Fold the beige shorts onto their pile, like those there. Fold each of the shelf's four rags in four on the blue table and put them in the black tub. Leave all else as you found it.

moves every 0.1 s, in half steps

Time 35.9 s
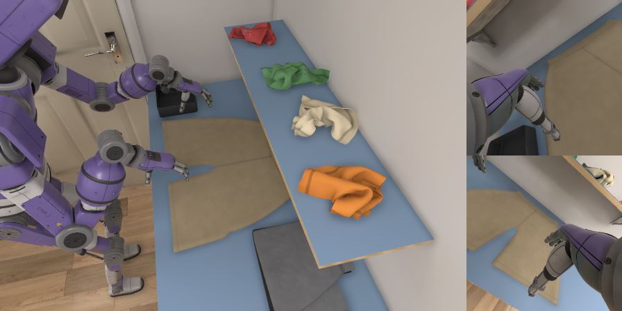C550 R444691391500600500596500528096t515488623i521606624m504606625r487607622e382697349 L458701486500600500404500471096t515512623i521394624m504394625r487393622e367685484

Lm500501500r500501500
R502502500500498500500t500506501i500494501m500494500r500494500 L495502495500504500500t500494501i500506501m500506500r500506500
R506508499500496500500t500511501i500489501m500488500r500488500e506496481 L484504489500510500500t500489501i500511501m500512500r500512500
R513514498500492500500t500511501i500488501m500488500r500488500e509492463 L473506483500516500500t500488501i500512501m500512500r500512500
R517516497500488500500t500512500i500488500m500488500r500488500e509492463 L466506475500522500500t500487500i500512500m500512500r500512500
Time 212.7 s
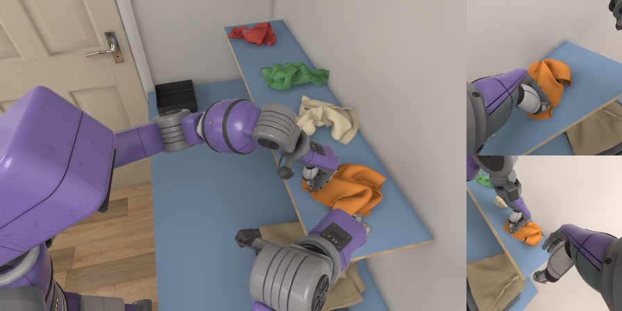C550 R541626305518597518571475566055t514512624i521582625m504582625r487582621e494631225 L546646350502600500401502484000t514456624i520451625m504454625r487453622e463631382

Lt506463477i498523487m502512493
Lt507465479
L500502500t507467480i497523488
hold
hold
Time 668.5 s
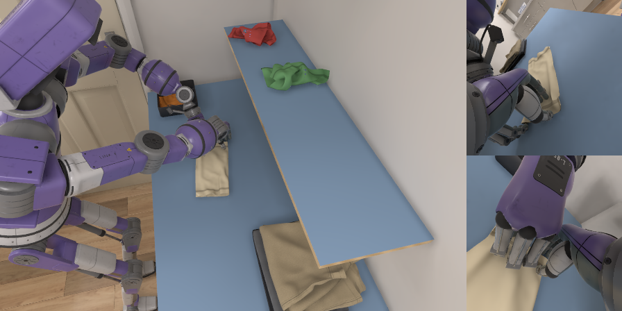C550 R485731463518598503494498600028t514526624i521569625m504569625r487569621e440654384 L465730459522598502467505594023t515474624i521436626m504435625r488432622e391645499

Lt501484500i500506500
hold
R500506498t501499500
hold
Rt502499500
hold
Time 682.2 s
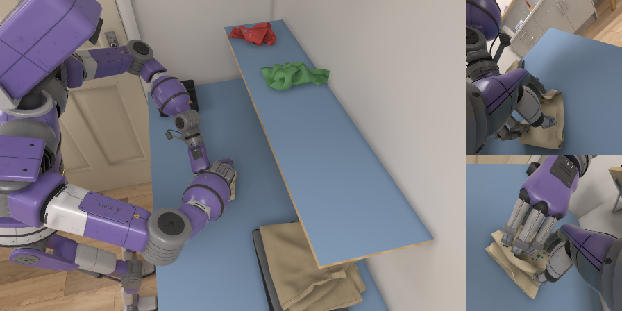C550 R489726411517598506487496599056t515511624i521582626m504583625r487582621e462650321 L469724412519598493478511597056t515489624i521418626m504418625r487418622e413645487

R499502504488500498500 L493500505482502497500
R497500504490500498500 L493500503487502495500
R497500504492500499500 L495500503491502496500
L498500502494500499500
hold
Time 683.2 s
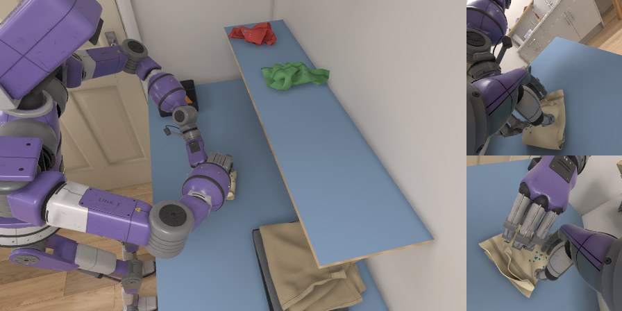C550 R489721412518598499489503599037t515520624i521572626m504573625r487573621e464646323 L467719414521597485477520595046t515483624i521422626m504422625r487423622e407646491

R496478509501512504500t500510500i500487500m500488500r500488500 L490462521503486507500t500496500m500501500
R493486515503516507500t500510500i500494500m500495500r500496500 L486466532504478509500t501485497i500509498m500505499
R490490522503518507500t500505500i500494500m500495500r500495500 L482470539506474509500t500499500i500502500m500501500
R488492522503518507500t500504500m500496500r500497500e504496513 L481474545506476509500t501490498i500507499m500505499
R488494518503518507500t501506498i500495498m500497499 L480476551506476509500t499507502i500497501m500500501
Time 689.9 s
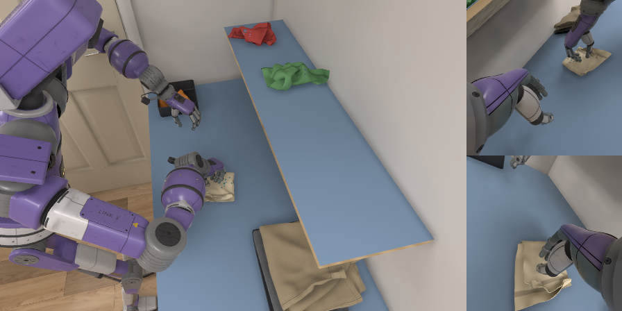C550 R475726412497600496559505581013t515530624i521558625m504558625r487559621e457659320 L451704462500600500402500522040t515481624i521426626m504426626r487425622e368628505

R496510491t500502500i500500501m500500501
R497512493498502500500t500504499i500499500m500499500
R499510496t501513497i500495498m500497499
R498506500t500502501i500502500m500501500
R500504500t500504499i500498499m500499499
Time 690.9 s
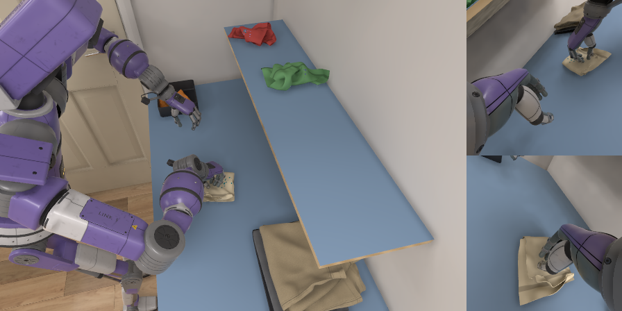C550 R474728410497600495561506579008t515535624i521558625m504559625r487559621e456660320 L451704462500600500402500522040t515481624i521426626m504426626r487425622e368628505

R500512500
R500514500
R500512500
R500508500
hold
hold
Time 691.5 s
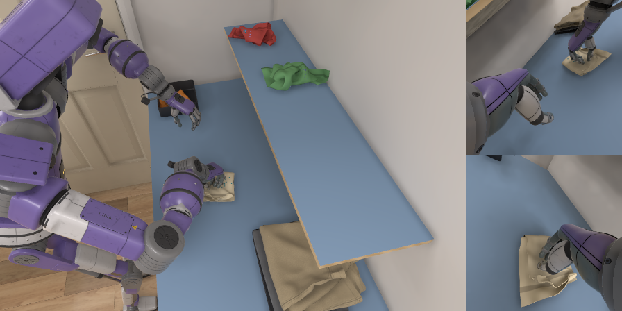C550 R475730410497600495561505579007t515535624i521557625m504558625r487559621e456662320 L450704462500600500402500522040t515481624i521426626m504426626r487425622e368628505

R498506498500500502500t498484500
Rt497474500
Rt497475499
Rt498485499
hold
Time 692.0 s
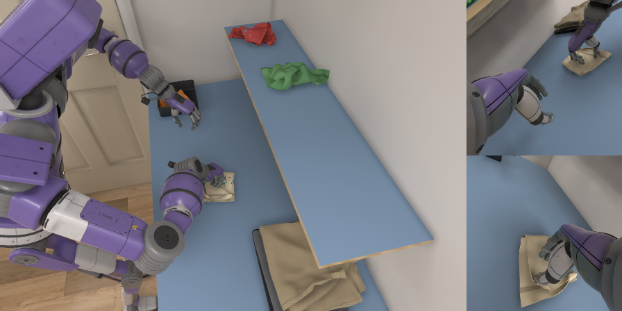C550 R475730410497600496561505579034t511508624i521557625m504558625r487559621e456662320 L450704462500600500402500522040t515481624i521426626m504426626r487425622e368628505

hold
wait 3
Rt500497500
Rt498492501
Rt497489500
Rt497488499
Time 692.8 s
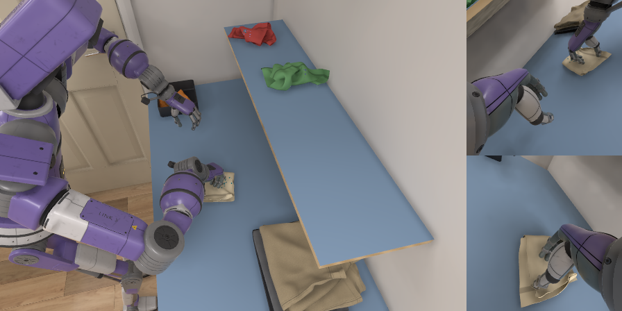C550 R475730410497600496561505579044t509499624i521557625m504558625r487559621e456662320 L450704462500600500402500522040t515481624i521426626m504426626r487425622e368628505

Rt498488498
Rt498489497
Rt499494498
hold
Rt500499500
hold
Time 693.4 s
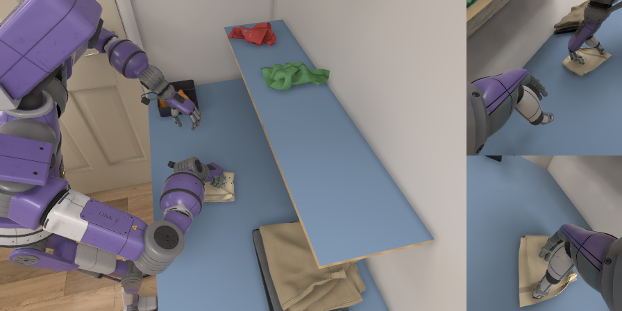C550 R475730410497600496561505579055t507487621i521557625m504558625r487559621e456662320 L450704462500600500402500522040t515481624i521426626m504426626r487425622e368628505

hold
hold
R498494498
R498482498
R500474500
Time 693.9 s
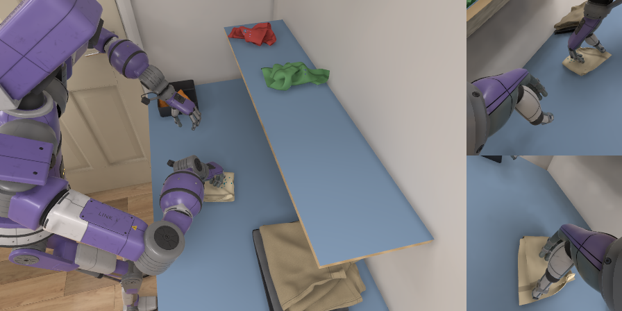C550 R474728410496600495561506579056t507487622i521558625m504559625r487559621e456661319 L451704462500600500402500522040t515481624i521426626m504426626r487425622e368628505

R500472500
R500484500
R500494500
hold
hold
R506498501500496500500t508508503
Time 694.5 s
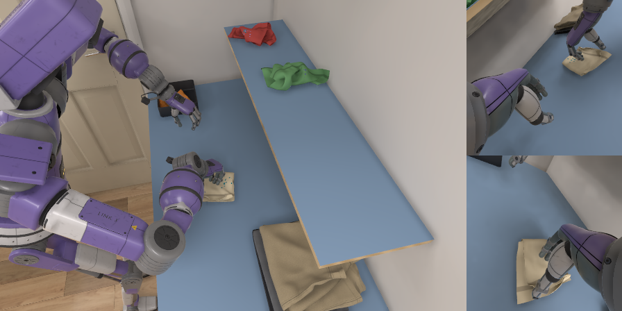C550 R474725410496600495561506579056t508487622i521558625m504559625r487559621e457659319 L451704462500600500402500522040t515481624i521426626m504426626r487425622e368628505

R510496500500490500500t508514503
R514492501500484500500t506516502
R518492501500480500500t502512500
R520492500500476500500t500510500
R520492500500474500500t500511500e516468503
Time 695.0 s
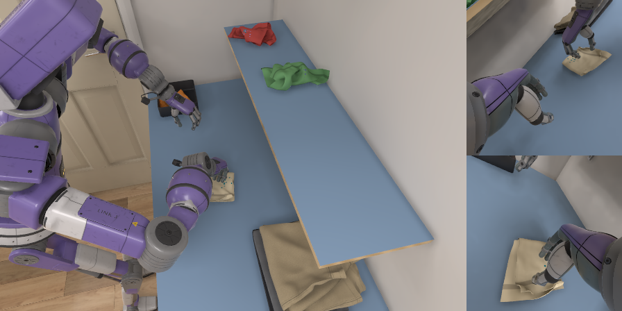C550 R479723410498600495545506589036t515507625i521558625m504559625r487559621e459655319 L451704462500600500402500522040t515481624i521426626m504426626r487425622e368628505

R521494498500474500500t500514500
R521496498500472500500t500516500
R521498498500472500500t500517500
R519498497500474500500t500516500
R517502495500474500500t500506499i500498499m500499499
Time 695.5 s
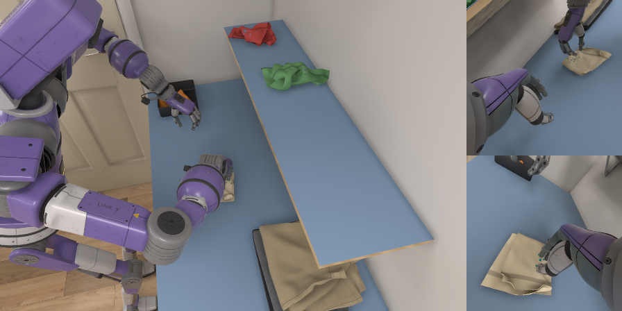C550 R484722409499600494521506598012t515531625i521558625m504559625r487559621e463648320 L451704462500600500402500522040t515481624i521426626m504426626r487425622e368628505

R520504493500472500500t501514495i500492497m500495498
R518506493500472500500t500503500i500501500m500499500
R515506495500472500500t501510497i500497499m500498499
R514508492500474500500t501516495i499493498m500497499
R514506492500478500500t499498501i500503501m500502501
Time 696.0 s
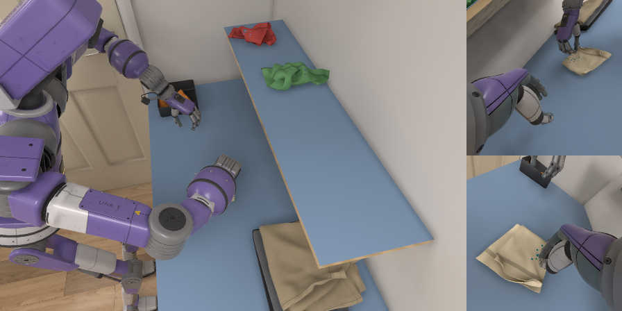C550 R489724407500600494496506600000t516544621i521553624m504554624r487559621e463649323 L451704462500600500402500522040t515481624i521426626m504426626r487425622e368628505

R511506494500482500500t500498501i500502500m500501500
R507506497500486500500t500492503i500504501m500504501
R502504498500492500500
Rm500502501
hold
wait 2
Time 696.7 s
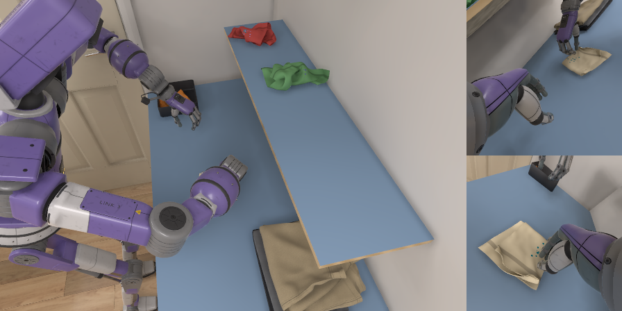C550 R490724407501600494487506599007t515535624i521558625m504559625r487559621e462650325 L451704462500600500402500522040t515481624i521426626m504426626r487425622e368628505

R502500498
R502502498
hold
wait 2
R500502498
R500506498
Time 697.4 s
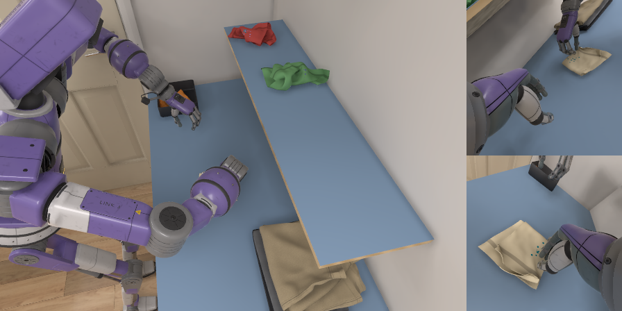C550 R490725407501600494487506599007t515535624i521558625m504559625r487559621e462651325 L451704462500600500402500522040t515481624i521426626m504426626r487425622e368628505

R500510498
R500514500
R500516498
R498516498
R498514498e501500504
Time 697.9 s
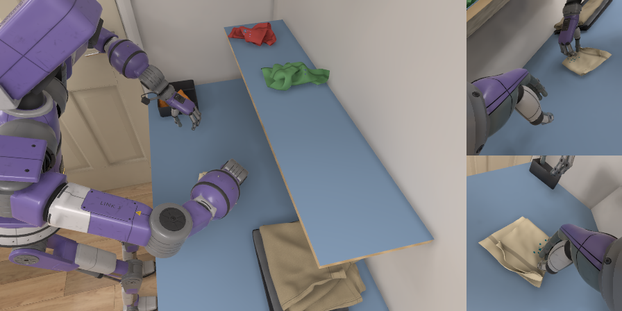C550 R490729406501600494487506599007t515535624i521558625m504559625r487559621e461653326 L451704462500600500402500522040t515481624i521426626m504426626r487425622e368628505

R500514498
R502512500
R500510500
hold
Ri501502501
hold
Ri501503501
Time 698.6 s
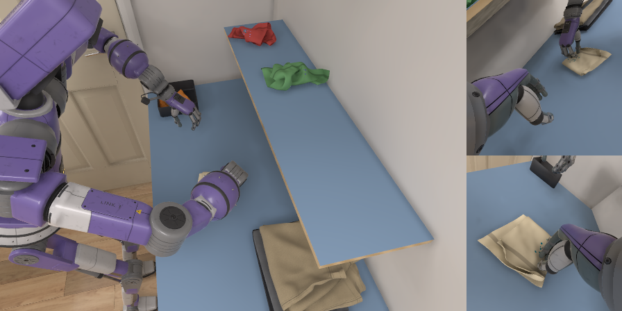C550 R491730406501600495487505599007t515535625i521557625m504558625r487559621e461653327 L450704462500600500402500522040t515481624i521426626m504426626r487425622e368628505

Rt499493500
Rt497477500
Rt494465500
hold
Rt497481499
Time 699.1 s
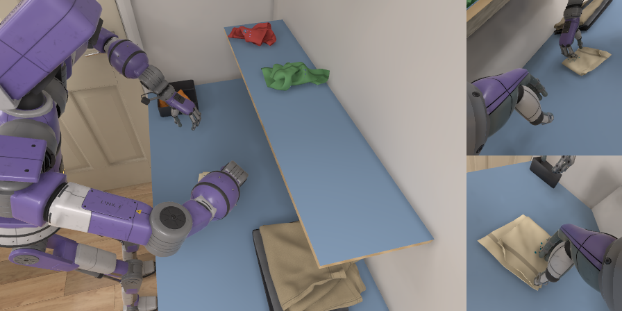C550 R491730406501600495487505599039t510502625i521557625m504557625r487559621e461653327 L450704462500600500402500522040t515481624i521426626m504426626r487425622e368628505

Rt499491499
hold
hold
hold
hold
R499498496 L502500498500494500500
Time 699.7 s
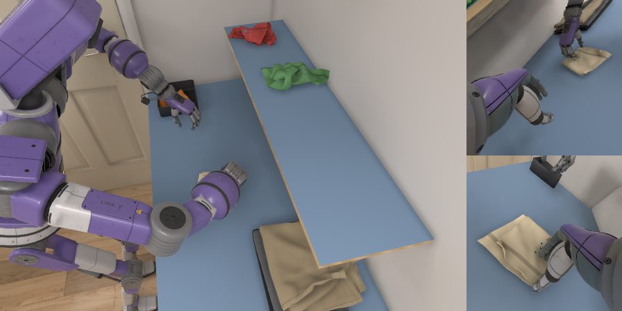C550 R491730406501600495487505599046t509496624i521557625m504558625r487559621e461653327 L451704462500600500402500521040t515481624i521426626m504426626r487425622e368628505

R499490496 L505500495500486500500
R500478498 L510500490500480500500
R500470500 L513502486500474500500
R500466500500502500500 L515500483500470500500e537510497
R500466498500504500500 L518500481500468500500
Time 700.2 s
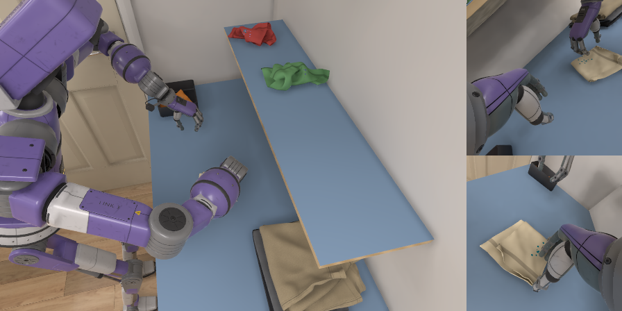C550 R491723406501600494488506599047t509496624i522559626m504558625r487559621e463650324 L454704459500600500400500498040t515481624i521426626m504426626r487425622e373630505

R500468490502508500500 L522500480500466500500
R500472480502512500500 L520504477500468500500
R498474465502514500500 L523506474500466500500
R498476455502514500500 L526508472502466500500
R500476447504512501500e491478441 L526510470502468500500
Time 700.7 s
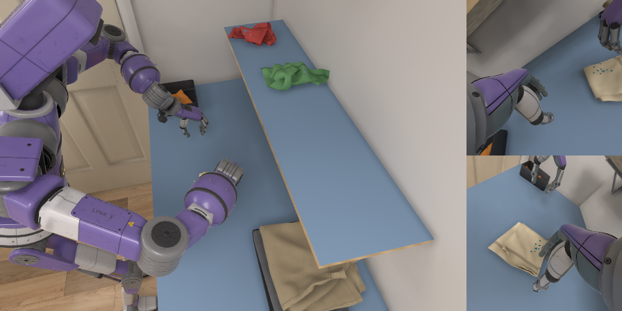C550 R490716397501600496500504600047t509496624i522559626m504558625r487559621e462645313 L460705452500600500406500467040t515481624i521426626m504426626r487425622e388637502

R499474441504514501500e485474436 L529510467500466500500
R498476436502514500500 L528512469500468500500
R498476433502514500500 L529514467500468500500
R496478432504514501500 L529514467502466500500
R496476434504514501500 L526512468502466500500
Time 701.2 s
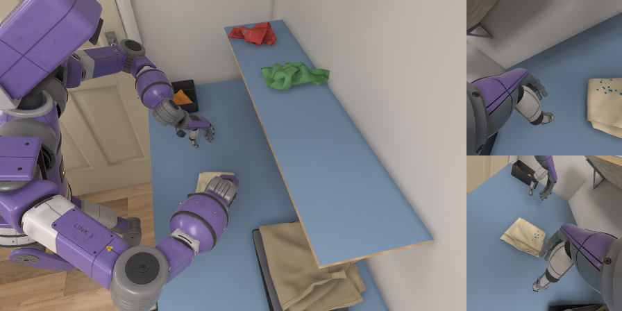C550 R489709380501600500513500599047t509496624i522559626m504558625r487559621e456639295 L468709443500600500421500439040t515481624i521426626m504426626r487425622e405646492

R495478438502514500500 L524512470500468500500
R493478440500516500500 L524514470500468500500e552522453
R491476439500518502500 L524518468500468502500
R492474435500520502500 L527518466500468502500
R488474435500522500500 L527520466500466502500
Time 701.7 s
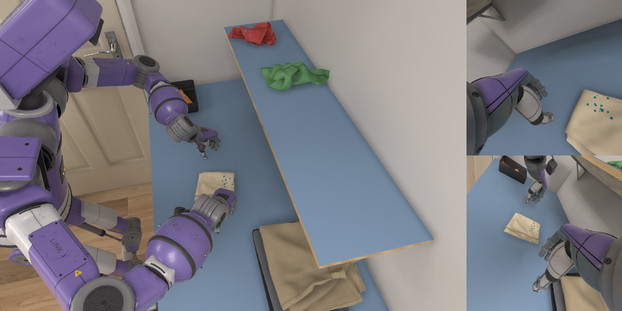C550 R487702362501600500530500595047t509496624i522559626m504558625r487559621e446634280 L475713435499600499444498417040t515481624i521426626m504426626r487425622e419653478

R485476436500522500500e452472450 L524520468500468502500
R484478434500522502500 L524522468499468504500
R484478434500520502500 L522524470499468504500
R483480438500518500500 L522522470500468502500
R484482444500518500500 L519520473500472500500
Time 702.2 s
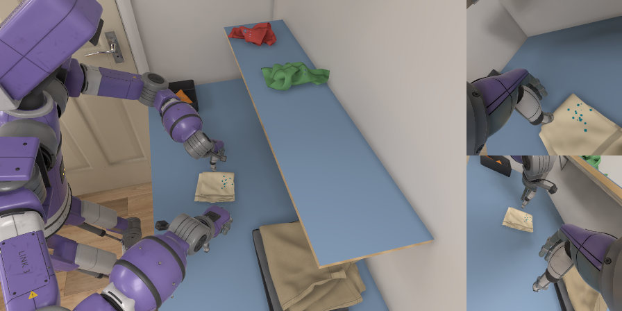C550 R483696345501600500548499588047t509496624i522559626m504558625r487559621e431628267 L481719426496600497472497404040t515481624i521426626m504426626r487425622e427660461

R486486455500516502500 L514518478500478500500e518506457
R490490468500510502500 L509514485500484502500
R495494483500504500500 L505506493500492500500
hold
hold
hold
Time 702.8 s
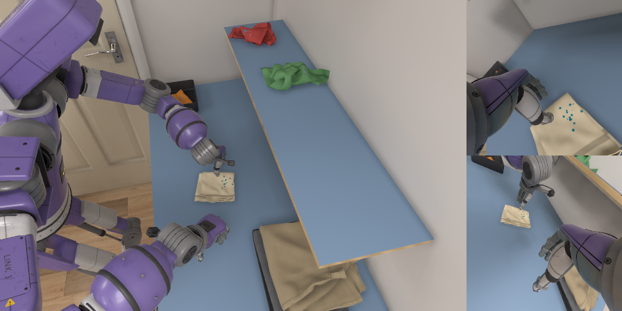C550 R481694339500600500554499584047t509496624i522559626m504558625r487559621e424625263 L483722423496600497481496402040t515481624i521426626m504426626r487425622e430661454

L500506500
L500510500
L498514502
L498518502
L498522502
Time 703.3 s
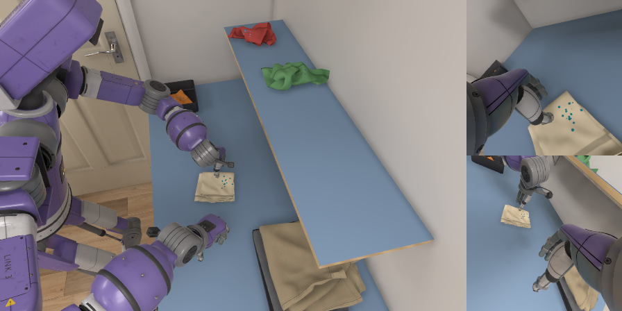C550 R481694339500600500554500584047t509496624i522559626m504558625r487559621e424625263 L482725424496600497481497402040t515481624i521426626m504426626r487425622e429662454

L498522500
L498520500
L498520500
L500516500
L500512502
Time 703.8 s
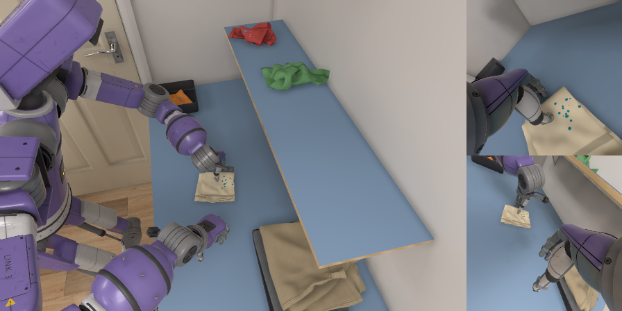C550 R481694339500600500554500584047t509496624i522559626m504558625r487559621e424625263 L482730424496600497481496402040t515481624i521426626m504426626r487425622e428665453

hold
hold
L498502498t500496500i500504500m500504500r500504500
L499502494t500494500i500506500m500506500r500506500
L498502491m500506500r500506500
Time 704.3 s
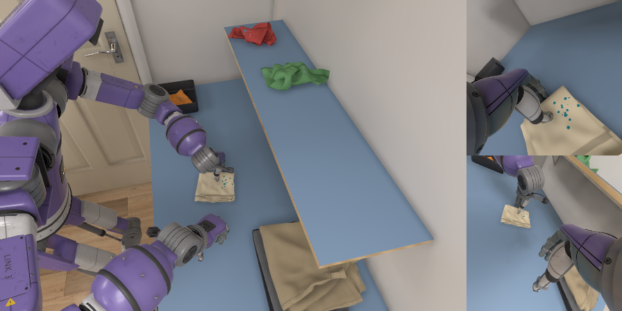C550 R481694339500600500554500584047t509496624i522559626m504558625r487559621e424625263 L482731423497600497481497402032t515477624i521430626m504431626r487430622e428665452

L498502491t500495500i500506500m500506500r500506500
L499502494t500496500i500506500m500506500r500506500
L499502494t500496500i500506500m500506500r500506500
L497502493t500496500i500507499m500506499r500506500
L497502493t500496500i500507499m500506499r500506500
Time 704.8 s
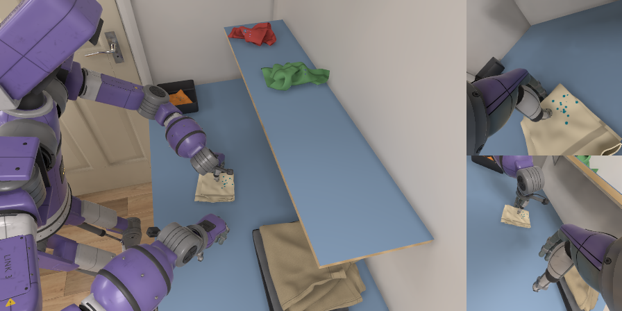C550 R481694339500600500554500584047t509496624i522559626m504558625r487559621e424625263 L481731421496600497481497402017t515471624i521438625m504440625r487439622e428665451

L499502494t500496500i500506500m500506500r500506499
L499502494t500496500i500504500m500505500r500506499
L497502493t500496500i500505500m500505500r500506500
L497502493t500495500i500506500m500506500
L499502494t500495500i500506500m500506500r500505500
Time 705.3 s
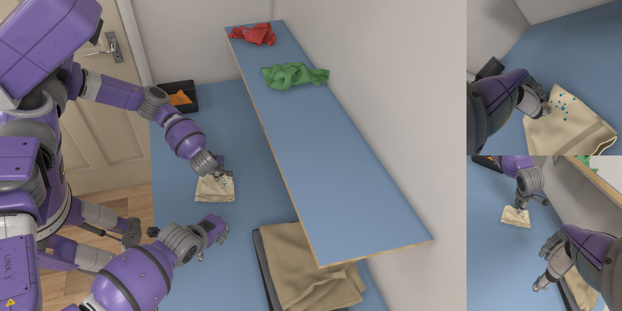C550 R481694339500600500554500584047t509496624i522559626m504558625r487559621e424625263 L481731420496600497481497402004t515465624i521445626m503447626r487447622e428666450

L499502494t500495500i500507499m500506499r500506500
Lt500494500i500507498m501506499
Lt500493500i500507498
Lt501491497i499507498m501504498
Lt501484494i498511496m500507496
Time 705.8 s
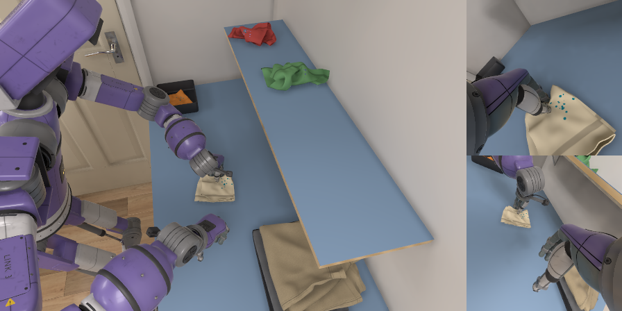C550 R481694339500600500554500584047t509496624i522559626m504558625r487559621e424625263 L481730419496600497481497402000t515464626i522448626m504450627r487452622e428666450

Lt502478491i498515494m500509495
Lm501508496
Lt502478492
hold
hold
L500494498
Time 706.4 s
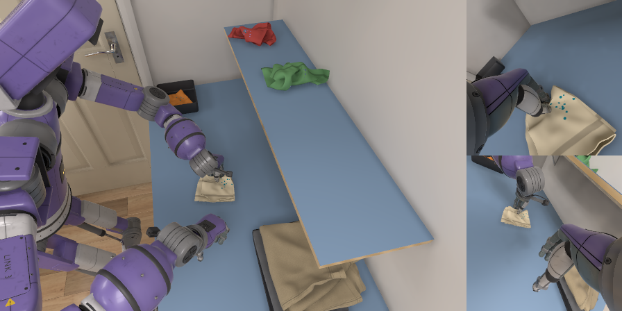C550 R481694339500600500554500584047t509496624i522559626m504558625r487559621e424625263 L481730419496600497481497402000t516464625i524449626m505451626r487453622e428666450

L501482496
L501470494e509484504
L500460492e511480506
L498454489e515474507
L496452487500502500500e519468506
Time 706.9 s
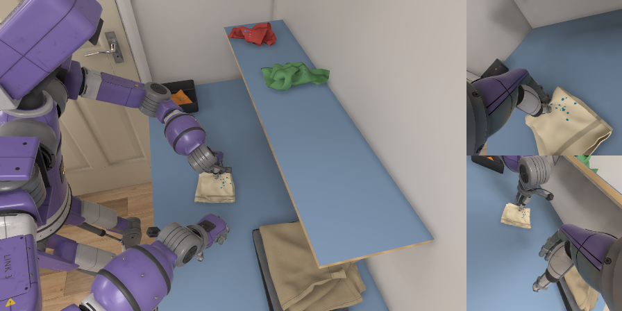C550 R481694339500600500554500584047t509496624i522559626m504558625r487559621e424625263 L481722417497600497481496402000t516464625i524449626m505451626r487453622e431661451

L497452483502504498500e522464504
L497454481e522462500
L497454485502504500500e520460502
L498450489500504498500e519456506
L499450494500506498500e517452509
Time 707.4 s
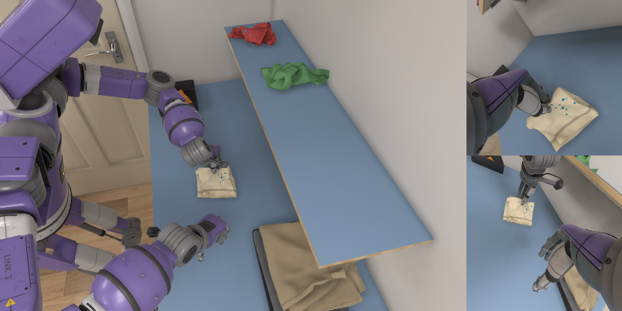C550 R481694339500600500554500584047t509496624i522559626m504558625r487559621e424625263 L480708413499600498478498403000t516464625i524449626m505451626r487453622e436651452

L498450498502508498500e516450511
L500452500502508498500e514450511
L500458500500508500500e510452510
L500464500500506500500e509458508
L500476500500504500500e506470503
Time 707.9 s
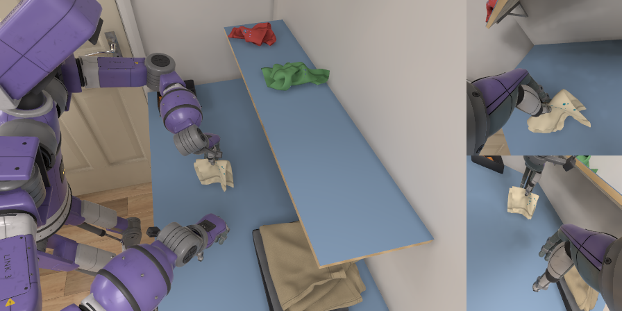C550 R481694339500600500554500584047t509496624i522559626m504558625r487559621e424625263 L480696413500600500471500404000t516463625i524449626m505451626r487453622e440638455

L500488500
hold
hold
hold
hold
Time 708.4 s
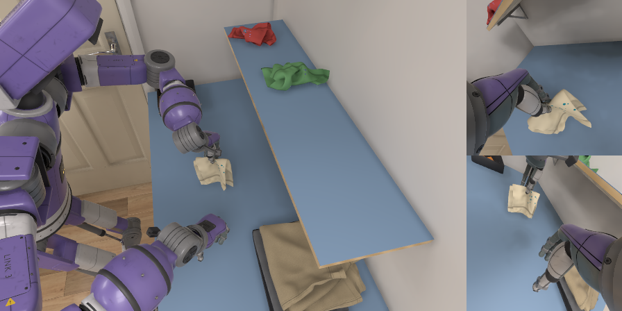C550 R481694339500600500554500584047t509496624i522559626m504558625r487559621e424625263 L480695413500600500470500405000t516463625i524449626m505451626r487453622e440636455

hold
hold
hold
hold
hold
